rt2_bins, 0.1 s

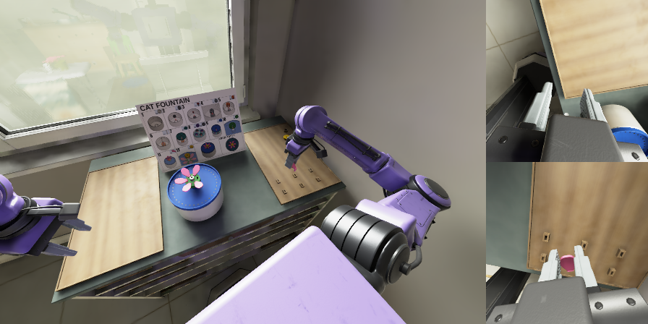R 366 -433 104, 2 7 -100, 19 -98 -6, 23. L 420 240 197, 0 0 -100, 83 -55 0, 44. Base. Head -32 50. Camera 115 -41 612, 54 -35 -77, -54 -84 0

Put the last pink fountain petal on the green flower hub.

0 132 140 132 126 126 167 255 128 128 128 128 128 128 135 128 128 128 128 128
